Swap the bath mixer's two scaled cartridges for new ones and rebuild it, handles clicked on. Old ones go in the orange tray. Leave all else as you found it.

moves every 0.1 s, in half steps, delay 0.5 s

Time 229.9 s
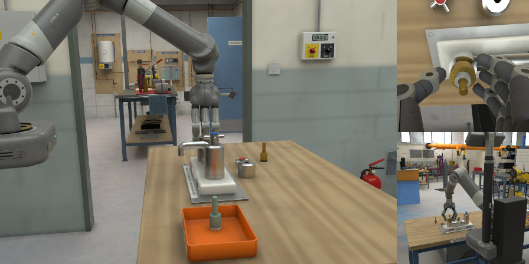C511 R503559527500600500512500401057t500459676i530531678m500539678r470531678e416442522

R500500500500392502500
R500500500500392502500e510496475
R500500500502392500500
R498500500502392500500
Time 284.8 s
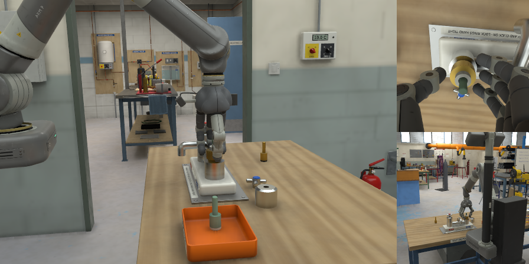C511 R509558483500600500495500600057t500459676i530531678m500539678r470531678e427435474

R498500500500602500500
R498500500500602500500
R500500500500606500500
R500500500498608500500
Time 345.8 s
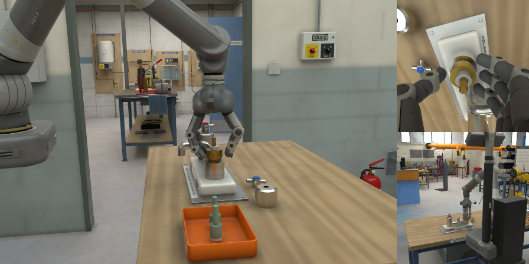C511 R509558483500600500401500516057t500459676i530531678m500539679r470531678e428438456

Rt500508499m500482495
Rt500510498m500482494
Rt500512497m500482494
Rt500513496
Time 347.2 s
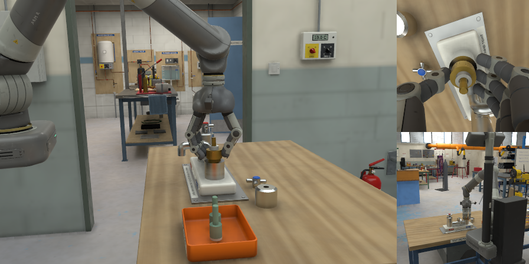C511 R509558483500600500405500531038t500469676i530531678m500530679r470531678e428438457

R500500500498602500500
R500500500500604500500
R500500500500606500500
R500500500500606500500
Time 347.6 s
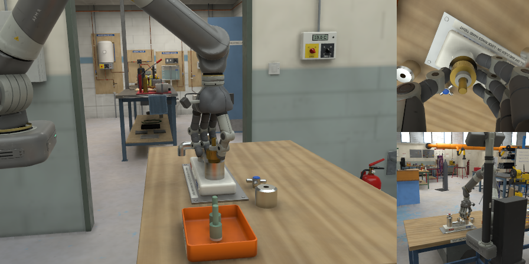C511 R509558483500600500455500589038t500469676i530531678m500530679r470531678e428436463

R500500500498606500500
R500500500498606500500
R502500500500606500500
R500500500500608500500
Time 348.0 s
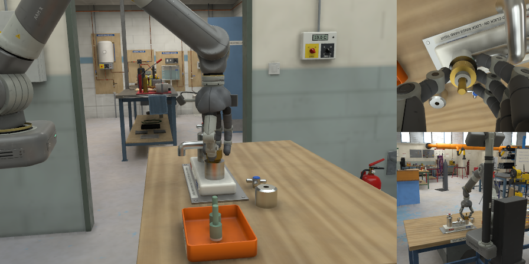C511 R509558483500600500532500595038t500469676i530531678m500530679r470531678e427435469

R500500500500608500500t500501500m500494499
R502500500500606500500m500490498
R500500500500606500500t500502499m500485497
R500500500500608500500t500505498m500483495
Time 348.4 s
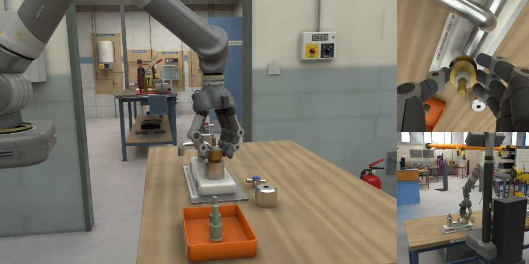C511 R509558483500600500592500540038t500469676i530531678m500530679r470531678e427435475

R498500502500608500500t500508498m500482495
R498500502500606500500t500511497m500482494e501504522
R500500502500606500500
R500500502500608500500
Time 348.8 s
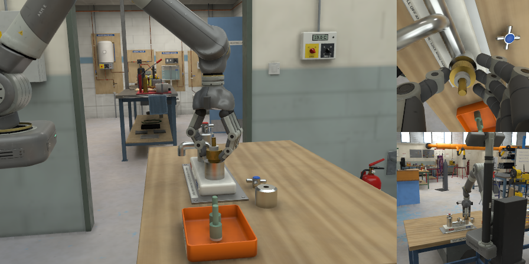C511 R509558483500600500591500459039t500467677i530531678m500529679r470531678e426435481

R500500502500606500500
R502500502500606500500
R502500502500608500500
R502500502500608500500
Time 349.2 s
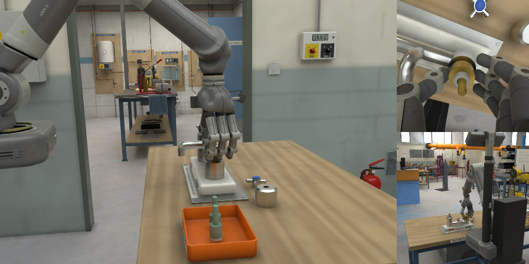C511 R509558482500600500531500405038t500466676i530531678m500528679r470531678e426435487

R502500502500606500500
R502500500500606500500
R502500500500606500500
R502500500500606500500
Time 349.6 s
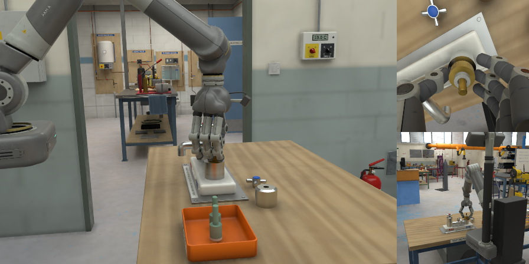C511 R508558482500600500451500413038t500467676i530531678m500528679r470531678e426436494

R502500500500606500500e502518539
R502500498498578500500
R502500498498534500500
hold
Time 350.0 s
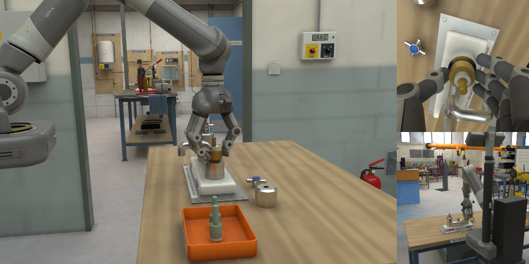C511 R508558483500600500402500478038t500467676i530531678m500528679r470531678e426439503

hold
Rt500489500m500513500
Rt500482499m500512500
Rt500478499m500512500
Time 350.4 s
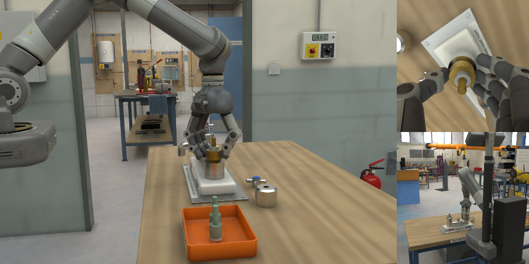C511 R508558483500600500413500550038t500467676i530531678m500528679r470531678e426443511

R500500500t500492500m500509500
Rt500503500m500502499
Rt500509500m500499499
Rm500497499
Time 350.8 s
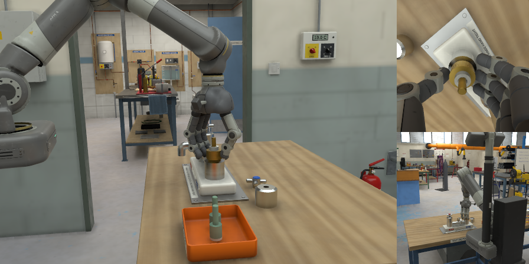C511 R509558483500600500415500553045t500464676i530531678m500532679r470531678e426443512

Rt500505500m500498500
hold
hold
hold
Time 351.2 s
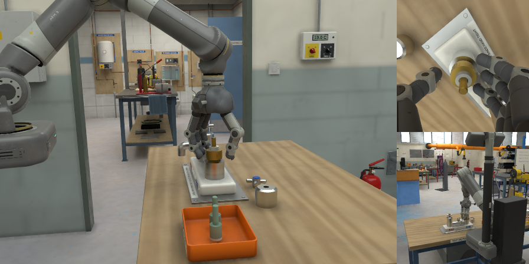C511 R509558483500600500415500552065t500453676i530531678m500541678r470531678e426443512

hold
R500500500500452500500
R500500500500402500500
R498500498502386500500
R500500498502386500500
R500498500500388500500
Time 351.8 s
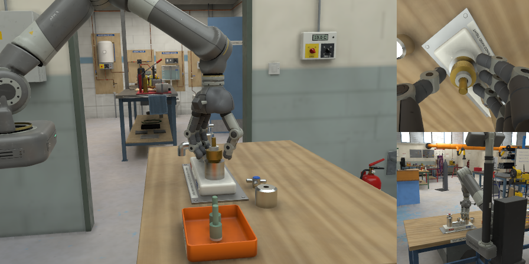C511 R509558483500600500415500552057t500459676i530531678m500539678r470531678e426443512

R500498500500390500500
R500500500500392500500
R500500500500392500500
R500500500500392500500
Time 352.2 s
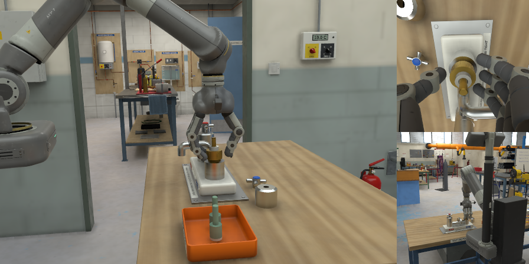C511 R509559483500600500401500484057t500459676i530531678m500539678r470531678e426440505

R500500500502392500500
R500500500502392500500
R500500500500392500500
R498500500500394500500
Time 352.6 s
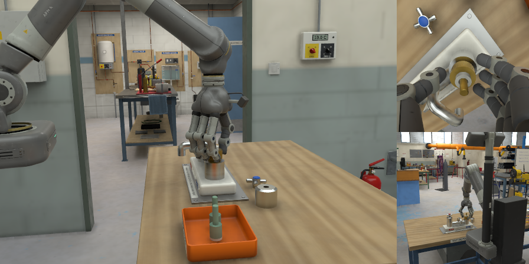C511 R509558483500600500447500415057t500459676i530531678m500539678r470531678e426437496

R500498500500396500500
R500498498500396500500
R500500500502396500500
R500502500502396500500
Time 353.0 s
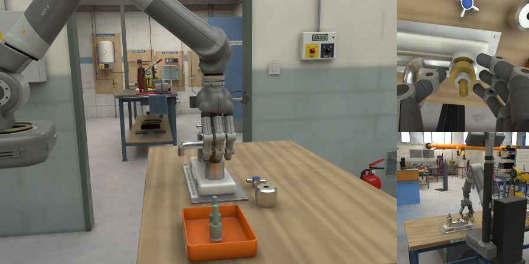C511 R509558483500600500529500404057t500459676i530531678m500539678r470531678e426435489

R500500500500398500500
R498500500500398500500
R498500500500398500500
R500500498500396500500
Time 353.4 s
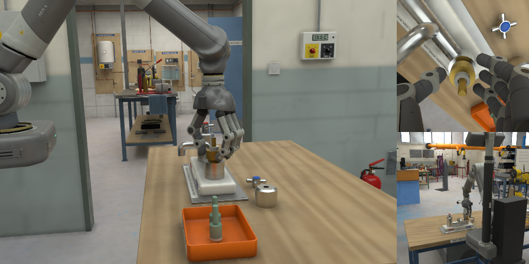C511 R509558483500600500590500456057t500459676i530531678m500539678r470531678e426435482

R500500500500396500500e503504466
R500500500500396500500
R500500498500398500500
R502500500500398500500
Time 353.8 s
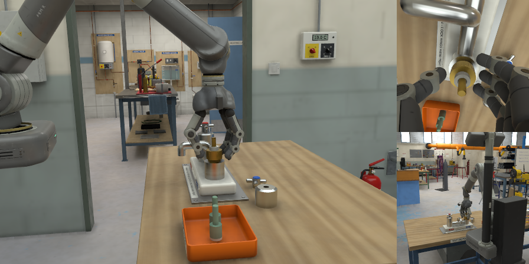C511 R509558483500600500594500534057t500459676i530531678m500539678r470531678e427435476

R502500500500396500500
R500500500500396500500
R498500500500398500500
R498500500500396500500
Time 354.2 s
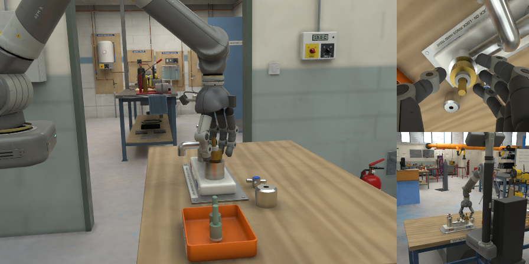C511 R509558483500600500540500592057t500459676i530531678m500539678r470531678e427435469

R500500500500396500500
R500500500500398500500
R500500500500400500500
R500500500500432500500
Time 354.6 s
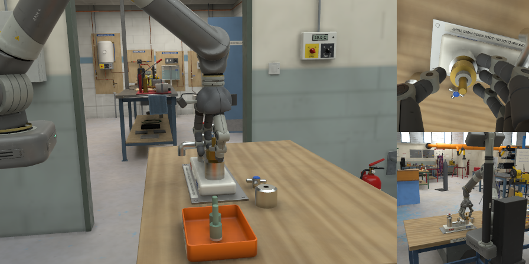C511 R509558483500600500462500592057t500459676i530531678m500539678r470531678e428436464

hold
R500500500500498500500
R500500500
R500500500500500500500t500506500m500494500
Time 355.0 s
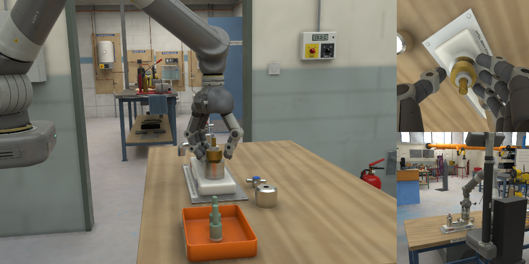C511 R509558483500600500407500537057t500459676i530531678m500539678r470531678e428438458

Rt500510500m500488500
Rm500488500
Rm500490500
Rm500490499
Rt500504500m500486498
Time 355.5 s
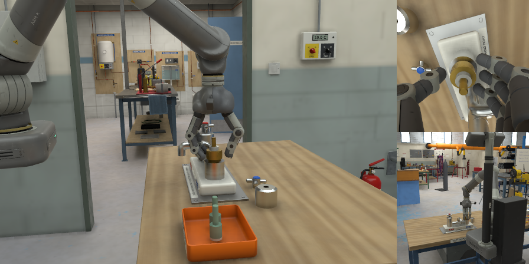C511 R509558483500600500401500517057t500459676i530531678m500539678r470531678e428438456

Rt500506500m500485497
Rt500508500m500484496
Rt500510499m500482494
Rt500511498
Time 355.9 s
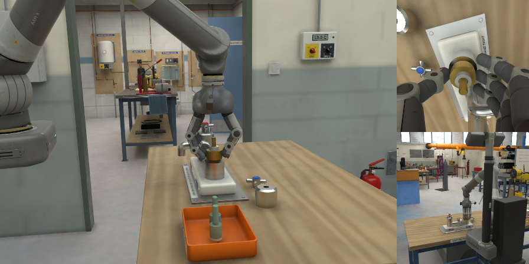C511 R509558483500600500401500517039t500467676i530531678m500529679r470531678e428438456

Rt500512496
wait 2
R500500500500544500500
R500500500500588500500
R500500500500602500500
R500500500500602500500
R500500500500602500500
R500500500500602500500
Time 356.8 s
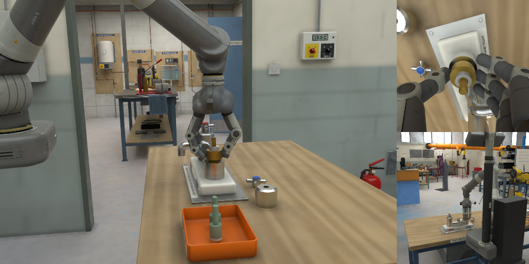C511 R509558483500600500402500522037t500469676i530531678m500529679r470531678e428438456

R500500500500602500500
R500500500498604500500
R500500500498608500500
R500500500500608500500
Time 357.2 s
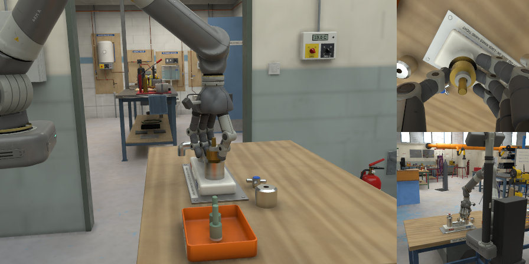C511 R509558483500600500446500584037t500469676i530531678m500529679r470531678e428437461

R500500498500606500500
R500500498500606500500
R500500500500606500500
R500500500500606500500
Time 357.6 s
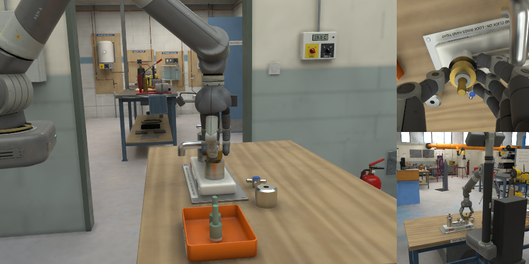C511 R509558483500600500524500597037t500469676i530531678m500529679r470531678e427435467

R500500500500608502500
R500500500500608502500
R500500500500606500500
R500500500498606500500
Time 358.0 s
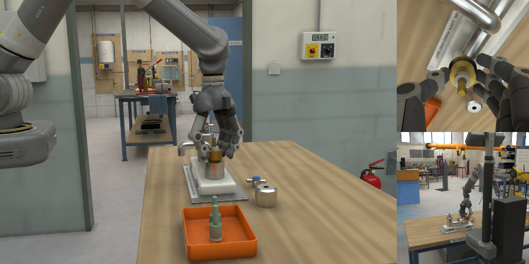C511 R509559483500600500588500548037t500469676i530531678m500529679r470531678e427435473

R500500500500606500500
R500500500500608500500e499502520
R500500500500608500500
R500500500500606500500
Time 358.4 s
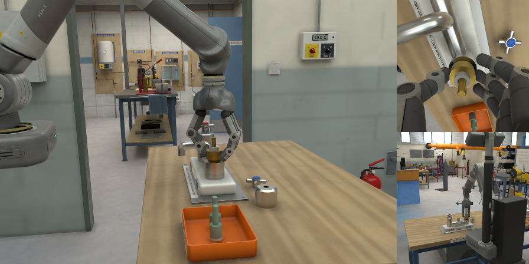C511 R509559483500600501594501467037t500468676i530531678m500529679r470531678e427435480

R500500500500606500500
R500500500500606500500
R500500500500606500500
R500500500500606500500
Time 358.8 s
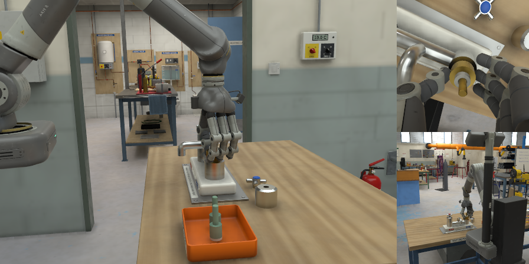C511 R509559483500600500539500408037t500468676i530531678m500528679r470531678e426435485

R500500500500608500500
R500500500500608500500
R502500500500606500500
R502500500500606500500
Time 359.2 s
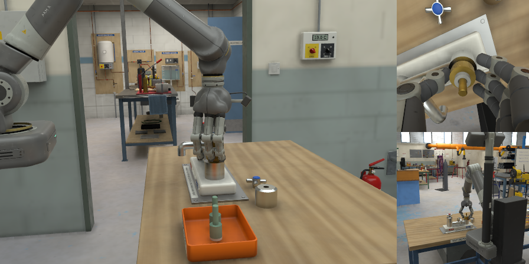C511 R509559483500600500458500409037t500468676i530531678m500529679r470531678e426436492

R502500500500606500500
R500500500500606500500
R500500500500588500500
R500502500500562502500e506540564
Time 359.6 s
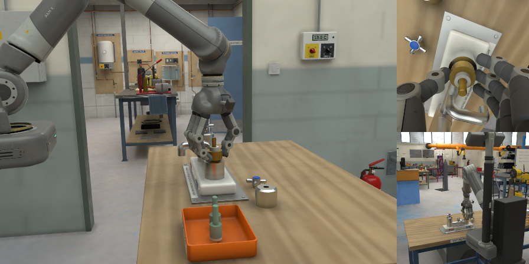C511 R509559483500600500405500470037t500468676i530531678m500529679r470531678e426438500

R500502498500550502500t500502499m500493498e508566592
R502502502498546500500m500488497e509584599
R504500503498544498500t500503499m500484495e510594593
R502500500500528498500t500505499m500482495e507566558
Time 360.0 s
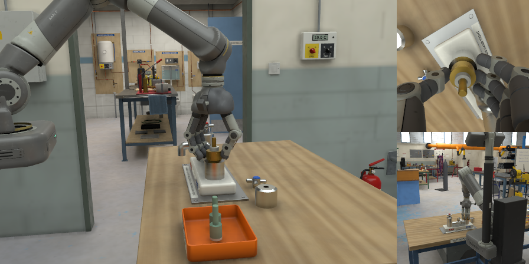C511 R509559483500600500412500547037t500468676i530531678m500529679r470531678e426442510

Rt500507498m500482494
Rt500509498m500482494
hold
R501500496500502502500
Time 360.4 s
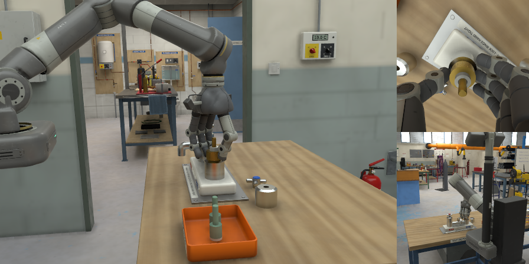C511 R509559483500600500436500577038t500467676i530531678m500529679r470531678e428455527

R501500496500514502500e509538522
R501500496500524500500e512574542
R500500498500518500500
R500500498500508500500t500502500m500496500e505522509
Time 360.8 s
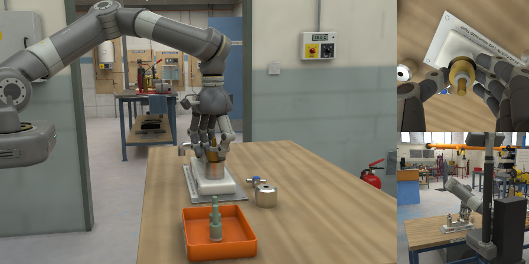C511 R509559483500600500443500582037t500467676i530531678m500528679r470531678e428464535

Rt500505499m500493499
Rt500507499m500489498
R500502498t500495499m500502499
Rt500488499m500509499
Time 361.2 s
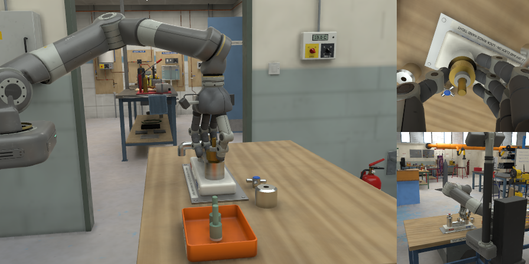C511 R509559483500600500452500588038t500467676i530531678m500528679r470531678e430472540

Rt500481498m500512499
Rt500488500m500513500
Rt500499500m500505500
Rt500505501m500499500
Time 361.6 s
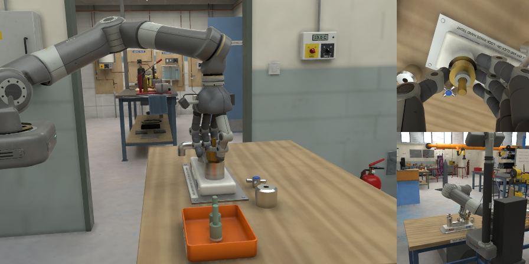C511 R509559483500600500454500589039t500467676i530531678m500529679r470531678e430474541

Rt500506501
Rt500504500
Rm500498500
hold
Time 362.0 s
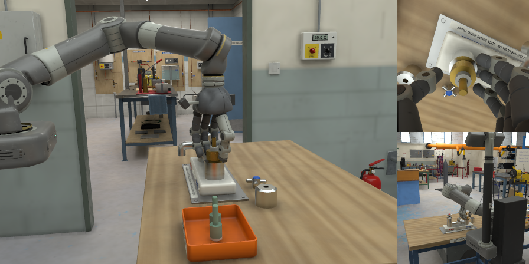C511 R509559483500600500454500589066t500452675i530531678m500542679r470531678e430475541

Rt500501500
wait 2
R500462500e499508506
R502424498500494500500e500516510
R507414495500470500500e505498497
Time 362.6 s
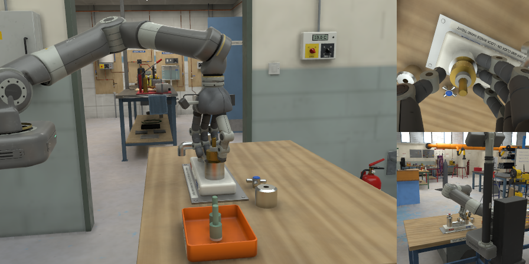C511 R509559483500600500454500589057t500459676i530531678m500539679r470531678e430475541

R514422488500442500500e504460472
R524446475500424502500
R533472469500414502500
R539496468502412500500
R541508468502412498500e522456433
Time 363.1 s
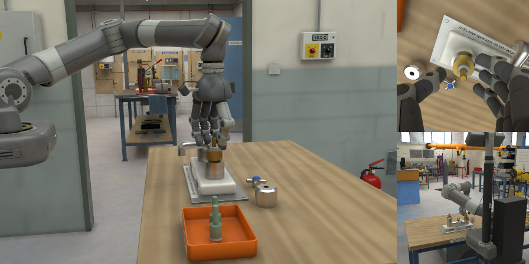C511 R509548483500600500450500586056t500459676i530531678m500539679r470531678e430476542

R542516464500410498500e524468433
R542522462500410498500
R544532464500410498500
R544538464500410498500
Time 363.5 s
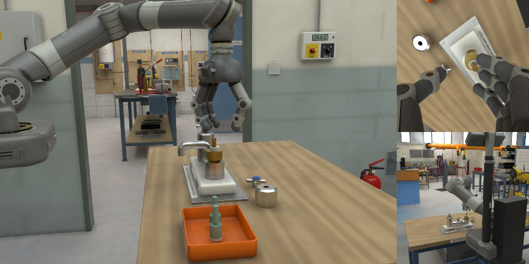C511 R515538477499600500409500542056t500459676i530531678m500539679r470531678e432466533

R542544464500410498500
R542550464500410498500
R540556466500410498500
R537562469500410498500
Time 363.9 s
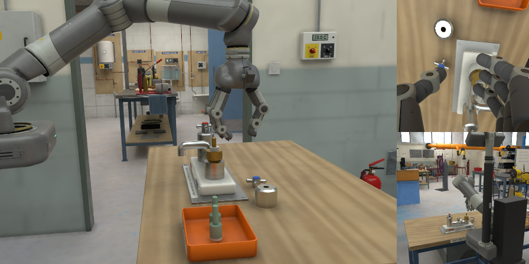C511 R525543469499600500404499474056t500459676i530531678m500539679r470531678e438459517

R528562476500418498500
R517560484500432498500
R507540493498460498500
hold
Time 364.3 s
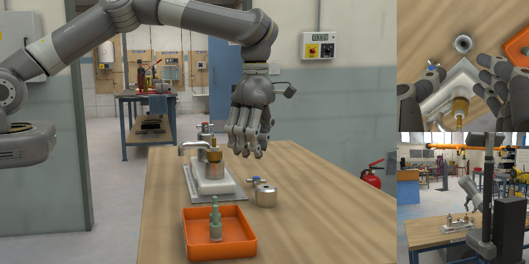C511 R534553461499600500444500417056t500459676i530531678m500539679r470531678e447461504

R498502502
R498500500500500500500
hold
hold
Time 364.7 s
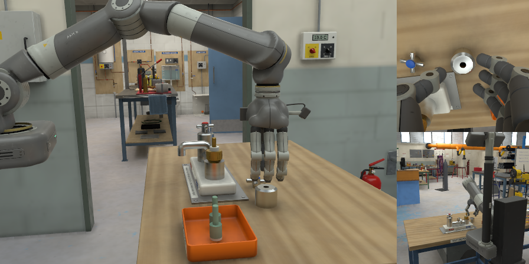C511 R540566456499600500498500400056t500459676i530531678m500539679r470531678e453466493

R500530500t500497500i500530504m500503499r500530504
R502558500t500493500i500591481m500507499r500591481
R502560500i500587478r500587478
R500542500
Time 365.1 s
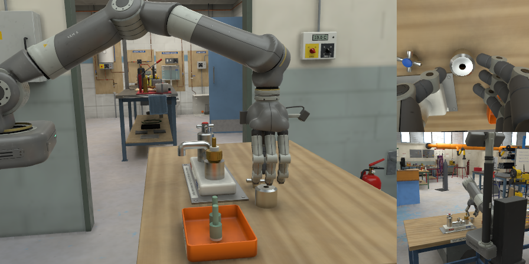C511 R540566456500600500501500400056t500459676i530531678m500539679r470531678e453467493

R498520502i500520486m500502500
Ri500507494r500507494
R500500500i500503498
Ri500502499
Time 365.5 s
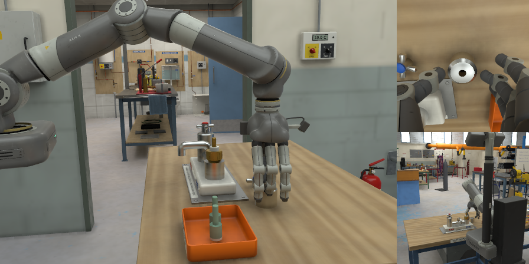C511 R540575456499600500500500400064t500456676i530587678m500543678r470588679e455470493

Rt500504500m500496500
Rt500512500m500488500
Rt500512500
Rt500512500m500488500
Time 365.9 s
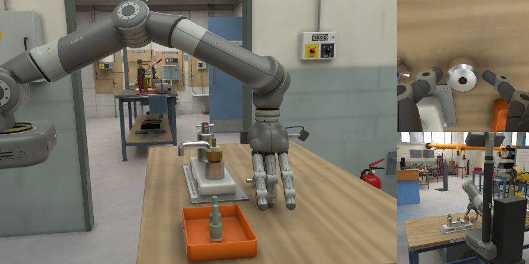C511 R540579457500600500500500400070t500453676i530623658m500545678r470623658e456472493

Rt500508500
Rt500504499i500498501m500492498r500498502
Rt500509497i500495504m500484495r500494505
Rt500513496i500493506m500477493r500493506
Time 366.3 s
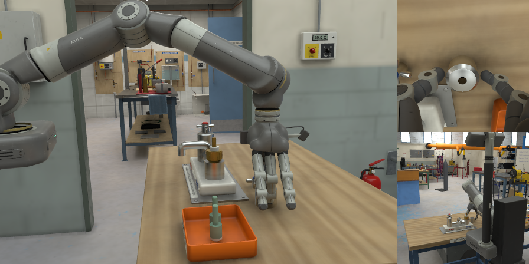C511 R540579456500600500500500400058t500458676i530625657m500539678r470624657e456472493

Ri500492506r500492506
Rt500516496i500492506m500477494r500492506
R500496500i500492506r500492506
R500478500i500492505r500492505e495494505
R498456502i500492505r500492505e489482506
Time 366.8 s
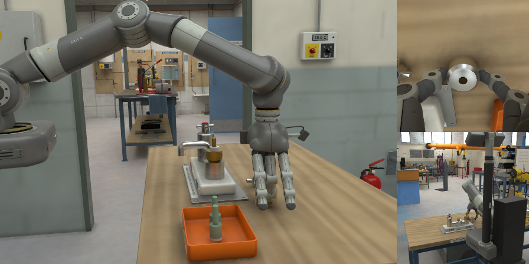C511 R540578456500600500500500400049t500463676i530622659m500535678r470623659e456472493

R493430507500496500500t500515496i500492505r500492505e481464505
R486412512500492500500i500492505r500492505e471450506
R475408518500488500500i500492505r500492504e462442510
R465410529500486500500i500493503r500492504
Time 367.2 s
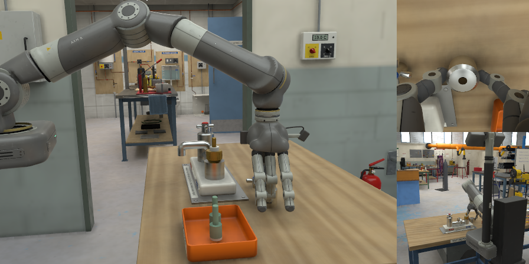C511 R540578456500600500500500400048t500463676i530613666m500534678r470613666e456472493

R456416538500486502500
R449424543500484502500
R442434548500482502500i500498501r500498501
R437442553500480502500
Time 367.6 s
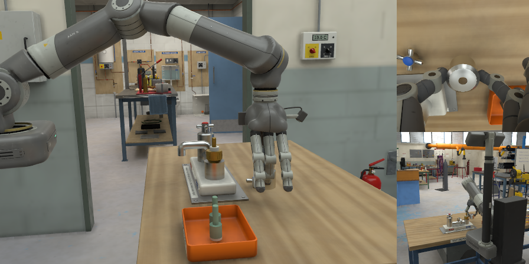C511 R539564458500600500503500400048t500463676i530604672m500534678r470603672e452465495

R433454556500480502500
R432466558500478502500
R442490550500478502500
R458510536502482502500
